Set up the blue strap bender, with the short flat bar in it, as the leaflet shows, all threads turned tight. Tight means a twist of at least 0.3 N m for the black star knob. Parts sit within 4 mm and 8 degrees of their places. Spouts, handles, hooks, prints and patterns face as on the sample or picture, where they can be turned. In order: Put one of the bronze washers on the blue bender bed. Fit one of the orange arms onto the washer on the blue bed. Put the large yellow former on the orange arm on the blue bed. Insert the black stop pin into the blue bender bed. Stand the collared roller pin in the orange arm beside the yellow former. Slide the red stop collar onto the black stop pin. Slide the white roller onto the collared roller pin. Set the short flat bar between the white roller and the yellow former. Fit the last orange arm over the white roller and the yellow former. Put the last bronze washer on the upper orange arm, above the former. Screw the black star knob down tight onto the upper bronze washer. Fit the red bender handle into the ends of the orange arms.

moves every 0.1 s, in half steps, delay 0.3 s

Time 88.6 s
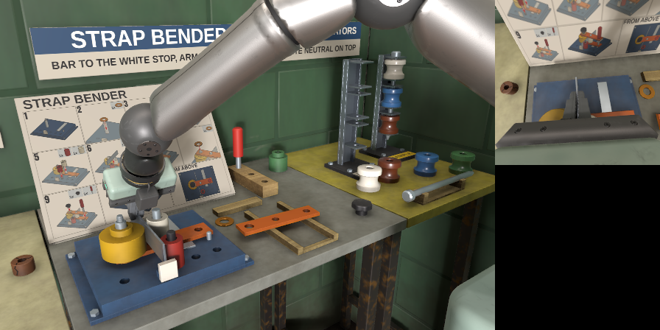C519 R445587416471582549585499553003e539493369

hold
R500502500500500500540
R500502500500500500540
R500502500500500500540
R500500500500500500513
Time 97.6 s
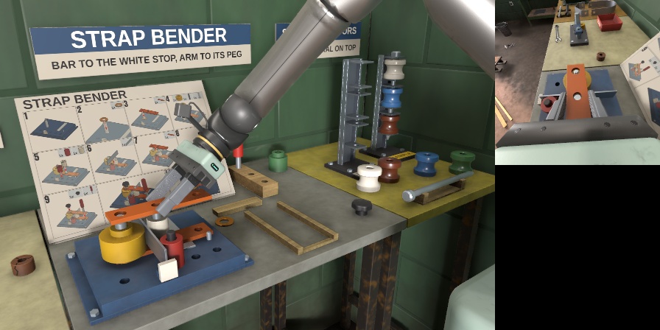C519 R457579407433562458446500584041e556482399

hold
hold
R501500502500500500511
hold
hold
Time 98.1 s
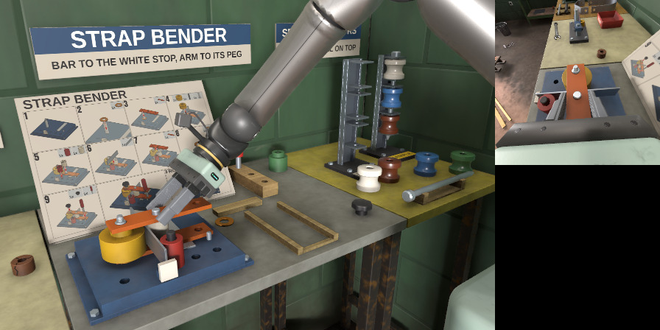C519 R457582406433562458447500585041e554484400

hold
R500496500
R500490500
R507478505500498497500
R520464515500492497500
R534462534502482496500
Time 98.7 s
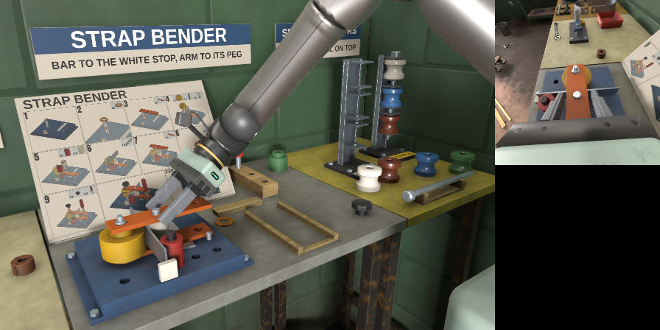C519 R457582407433562458447500585052e555484400

R548476559505474493500
R554498572507470492500
R556514575507468492500
R555524577507466492500
R555532577508466494500
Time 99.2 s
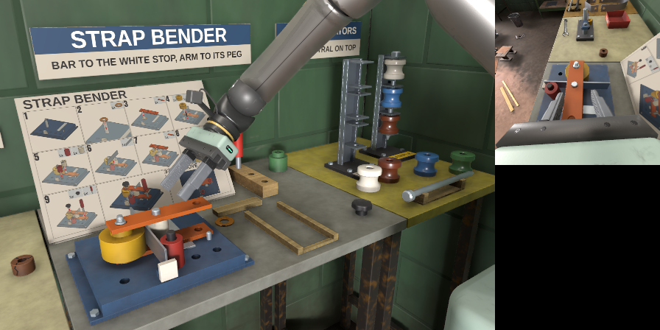C519 R465574416443565451435500576052e558482401

R552538573508468494500
R549542573508468494500
R541544562506472495500
R532546544506478498500
R520540525504486499500
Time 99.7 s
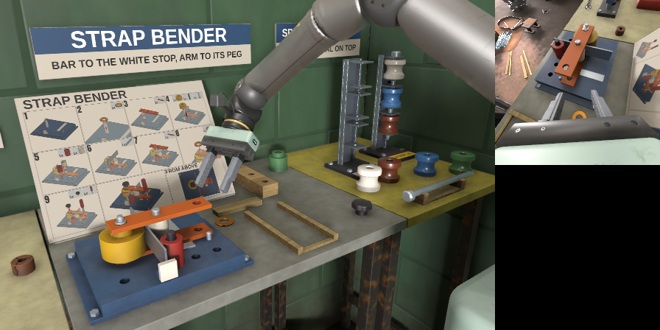C519 R480582437464573441415500552052e556493414

R509528511
R500516503
R497508500
hold
R500500500
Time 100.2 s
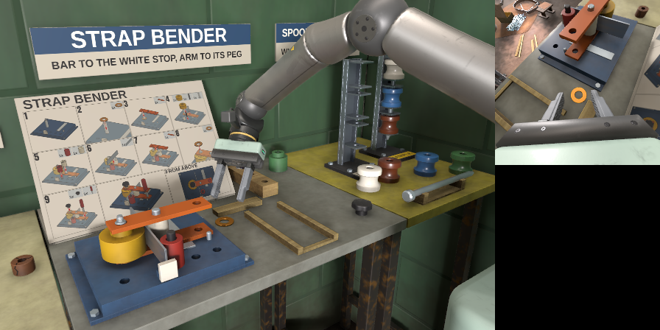C519 R486592446474575439408500539052e553504422

hold
hold
R496510488
R491522479
R490536477500498500500
R492544483
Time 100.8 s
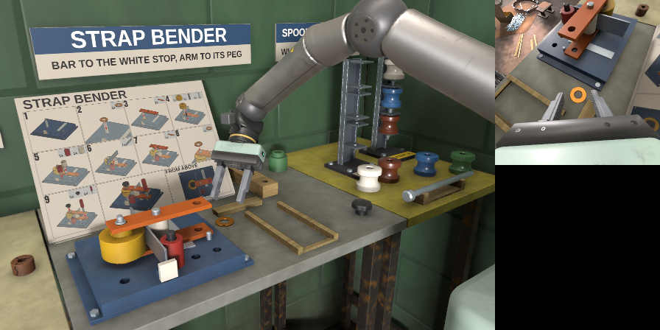C519 R486593446474575439408500539052e553505422

R497538490
R499524496
R500512500
hold
hold
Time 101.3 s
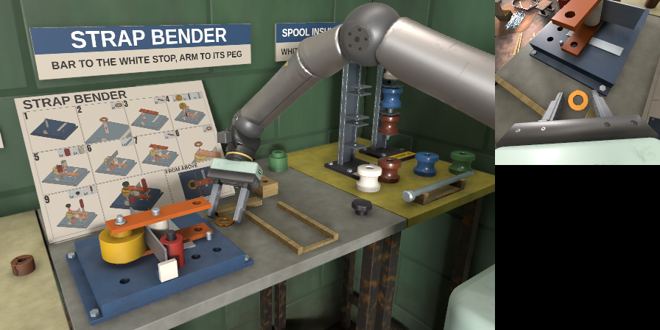C519 R484602441475575439408500538052e551508421

R500504500502500499483
hold
hold
hold
R499500498500500500495
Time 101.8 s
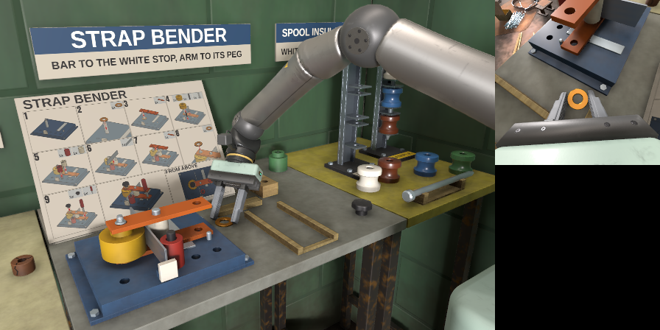C519 R484603441475576439408500538039e550509421

R499492498
R499472498500504500500
R497450500500508500500
R491428495500514500500
R482414486500524500500
R472410474500530500500
R461418460500530500500
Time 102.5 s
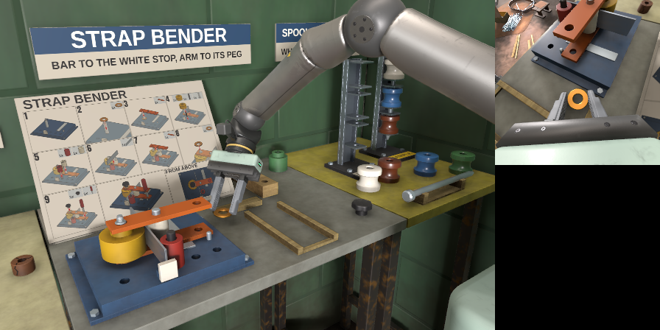C519 R484595441472576441409500542039e552504420

R447436445500530500500
R438452437498530501500
R434468432498530501500e493468439
R432482429500530500500
R429490426500532500500
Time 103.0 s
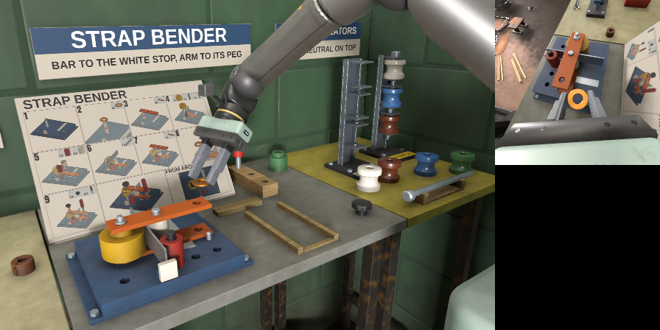C519 R473574430457576451425500566039e556487407

R431494427500532500500
R432496429500530500500
R432500429501530502500
R442504439501526502500
R460512455500516500500
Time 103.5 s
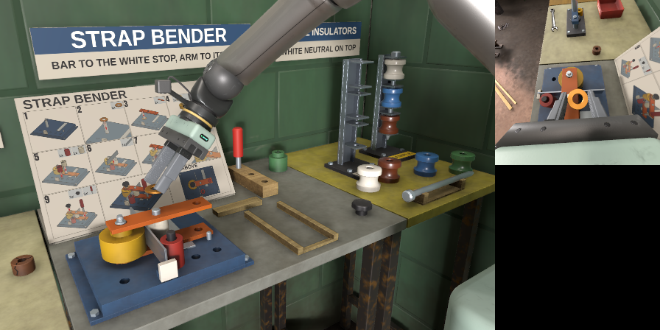C519 R454570410445575465447501585039e554481392

R476516476500508500500
R490516490500504500500
R498510497
hold
R501502502
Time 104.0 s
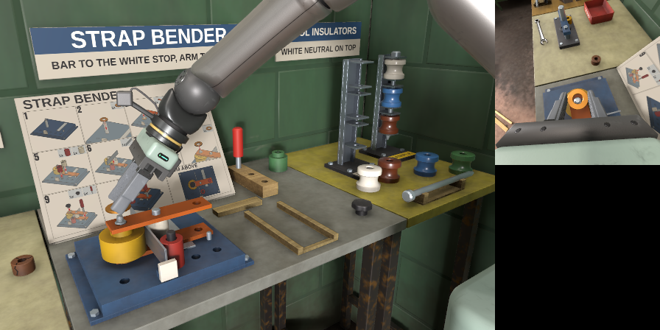C519 R443573398439575475462500592039e549482381

hold
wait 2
R503504500
R503508500
R503512500
R500516500
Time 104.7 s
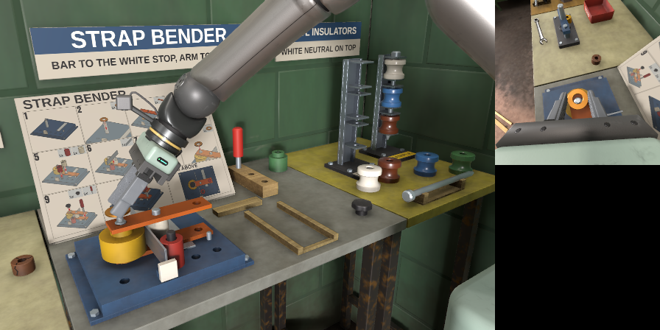C519 R443574398439575475462500592039e549482381

R500518500
R500516500
R500510500
hold
hold
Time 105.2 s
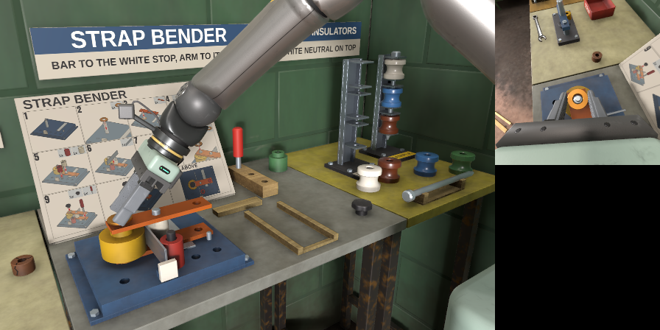C519 R443578398439575475462500592039e548484382

R500500500500500500515
hold
hold
hold
R500498500
R500492500
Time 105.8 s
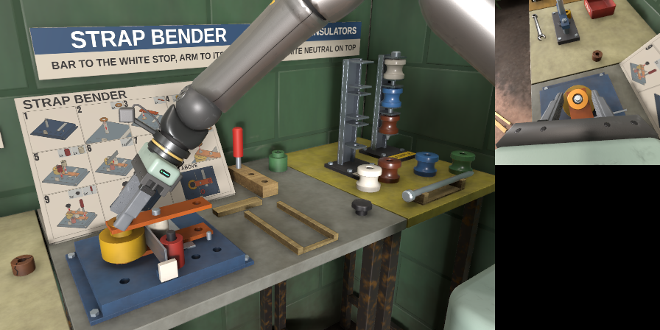C519 R443579398439575475462500592054e548484383

R504486502
R527482512502500499500
R554480524502500493500
R581484536506500488500
R596494542506500485500
R604500546506500482500
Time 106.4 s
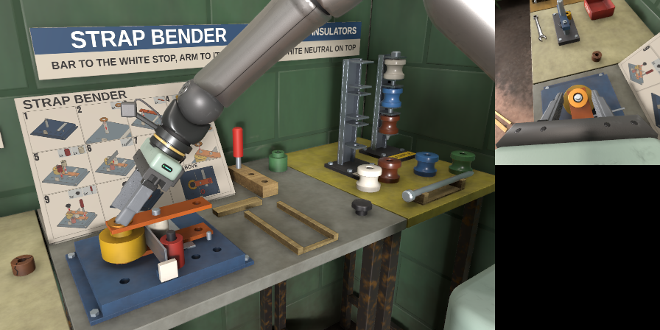C519 R445577399440576475462500592054e550482382

R605504547506500482500
R606506544506500482500
R606508544508500481500
R606508544507500479500
R605508547507500479500
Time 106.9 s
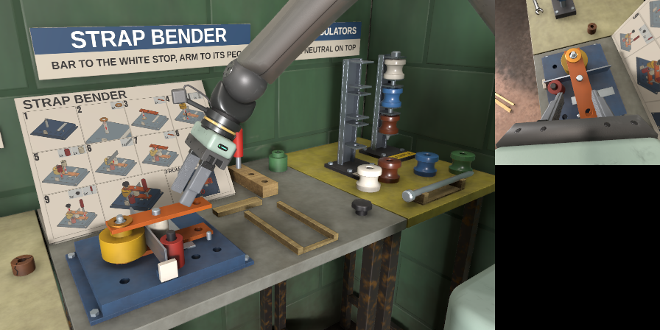C519 R471575410450584480462500593054e561472382

R607510549506500482500
R605510547506500482500
R604510546508500481500
R604510546508500481500
R606510544506500482500
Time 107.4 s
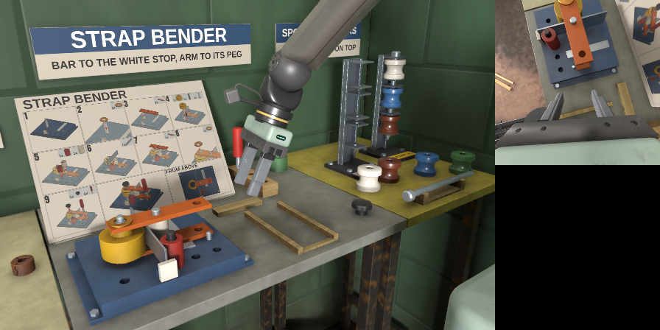C519 R500577423465593486463500593054e571465382

R604512546506500482500
R605512547508500481500e508496504
R604514546508500481500e505498503
R603516544506500482500e502502509
R601520545506500482500e488508507
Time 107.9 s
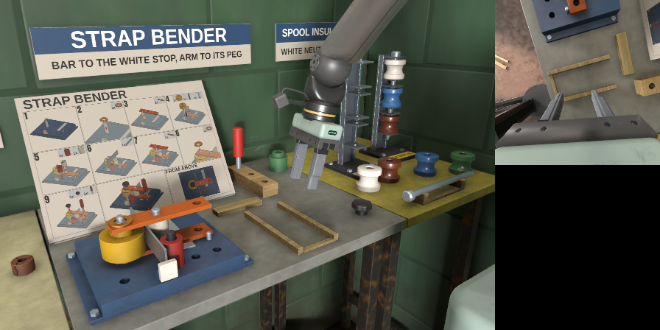C519 R529579436480598492463500593054e578462384

R588526538505498484500e471516505
R571530529505500486500e461520505
R543528520504500492500e464518506
R517522509e474514505
R504514502
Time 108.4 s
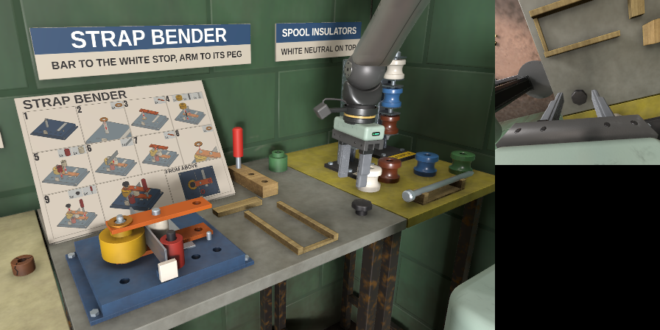C519 R556585447496600498462500593054e576464385

R500506500
R500502500
hold
hold
hold
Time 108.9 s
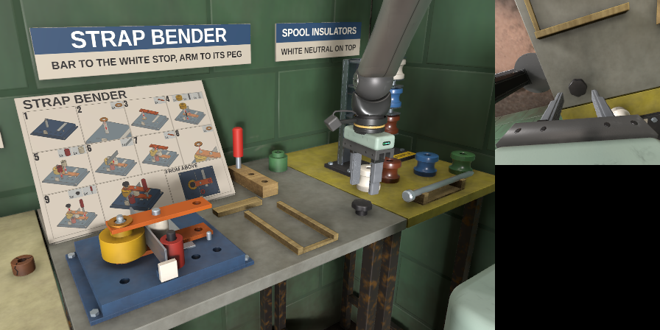C519 R562589450500600500462500593054e570467387

R498514501
R498532501
R498544501
R500548500
R500538500
R500524500502500499500
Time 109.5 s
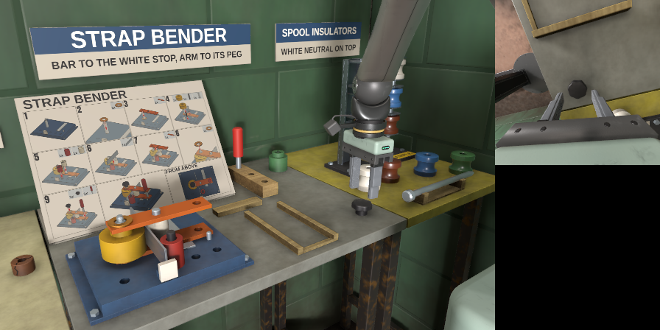C519 R562593450500600500462500592054e569468389

R499512498
R499504498
hold
hold
R500500500500500500486
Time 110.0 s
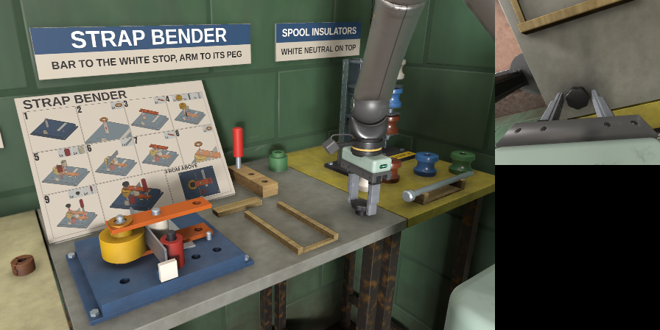C519 R561602450501600500462500593054e565473393

hold
hold
hold
R500498500
R500490500500500500495
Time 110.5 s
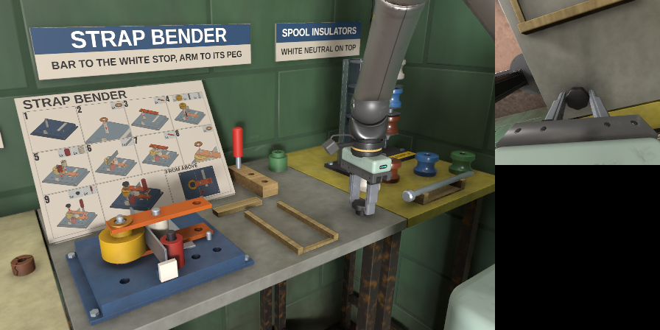C519 R562602450501600500462500593044e565473393

R497480500
R478468492500494500500
R455460482500484500500
R435460472500474500500
R423464466500466500500
R416466464500462500500e490496455
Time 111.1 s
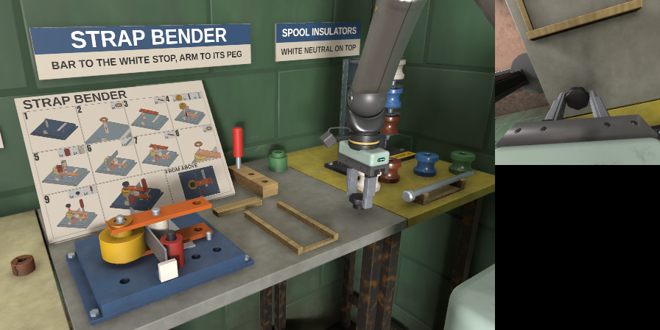C519 R558596449500600500459500591044e566471390

R414468461500462500500e480504452
R414472461500464500500e476508453
R415474462498464501500e475510458
R413474464498462501500
R412474462500462500500e479514470
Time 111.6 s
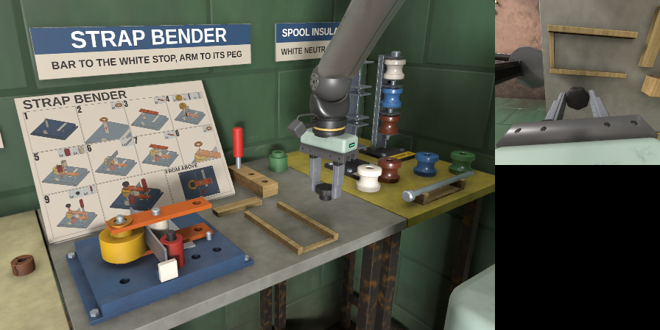C519 R536587439500600501432500573044e565468378

R412474462500462500500e474518467
R411476461500462500500e477518474
R413478464500464500500e473520475
R412478462500464500500e469526473
R411478461500462500500e472526481
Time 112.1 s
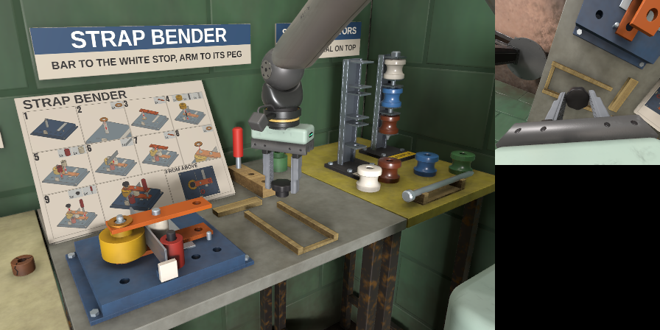C519 R513580429500600500410500544044e558472368

R412478462498462501500e473526488
R413478464498464501500e466532483
R411482461500464500500e463536486
R411482461500462500500e466536496
R412482462500462503500
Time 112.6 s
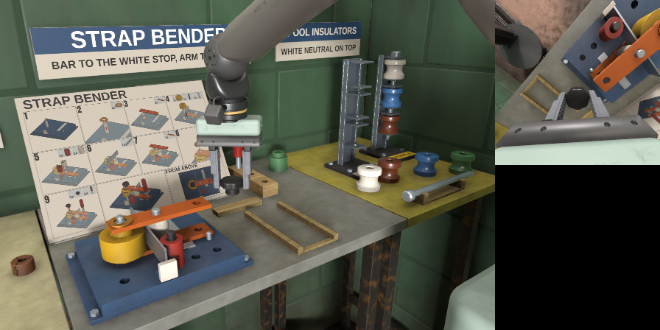C519 R488574418500600500401500510044e551479362

R412486462500464503500
R411488461500464500500
R410492463500462500500
R413496464500464500500
R428508470498472501500e460574516
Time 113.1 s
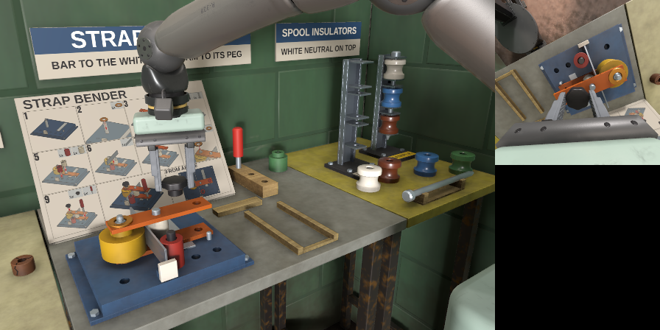C519 R464569407500600500403500475044e541489361

R444520477498480501500e467570513
R468520485500488503500
R488514494
R497506500
R498504501
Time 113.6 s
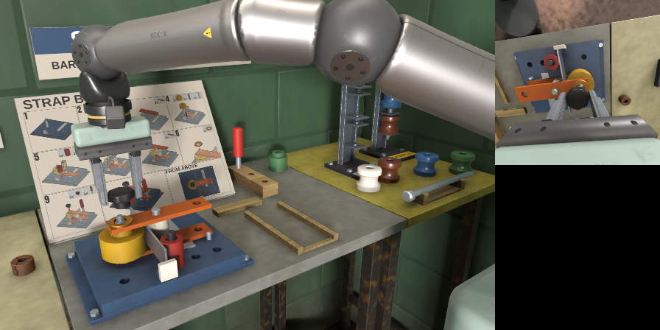C519 R445571399501600500413501450044e530508367

hold
hold
hold
R501504502
R501510502502498499500
R500514500
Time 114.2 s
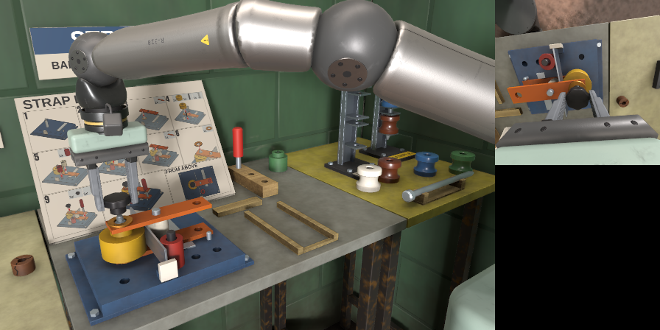C519 R444573398500600500414500449044e529510367

R499512498500508500500
R498508501500546500500
R498506501500588500500
R498506501501608502500
R498506501501610502500
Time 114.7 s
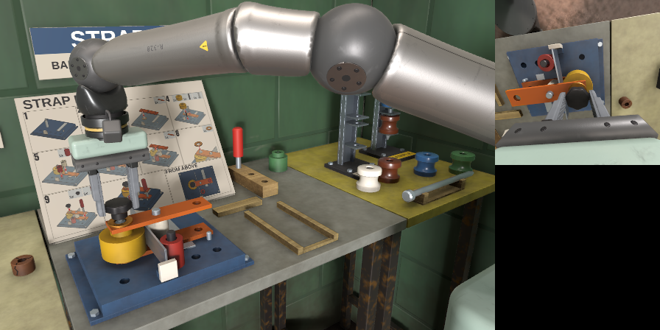C519 R444575398501600500411501455044e528511366

R498506501501612502500
R500506503501612502500
R500506503501612502500
R501506502501612502500
R501506502501612502500
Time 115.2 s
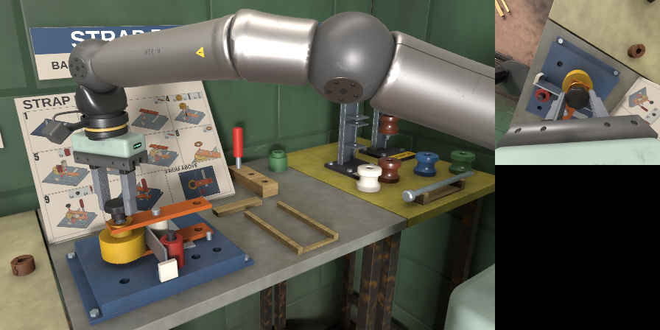C519 R444575398501600500414501551044e528513364

R501506502502612499500
R501506502502610499500
R500504500502610499500
R500504500502612499500
R500504500502612499500
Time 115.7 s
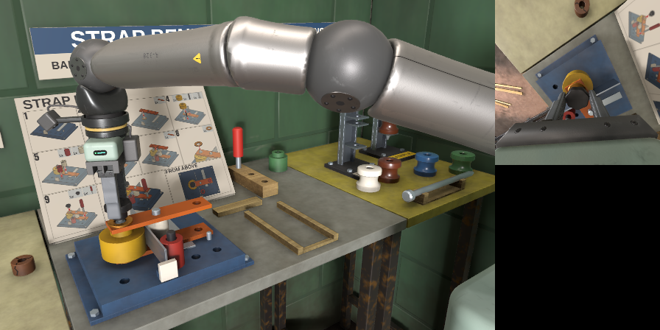C519 R444575399500600499500501600044e527515362

R500504500502612499500
R500504500502612499500
R500504500502612499500
R500504500502610499500
R500504500502610499500
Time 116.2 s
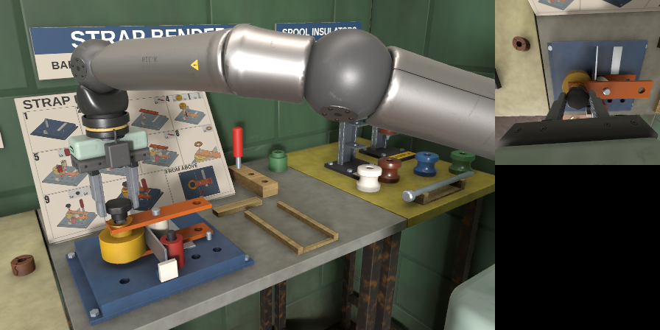C519 R444575399500600499587500550044e526517361

R500504500502612499500
R500504500502612499500
R500504500499612498500
R500504500500612500500
R500504500500612500500
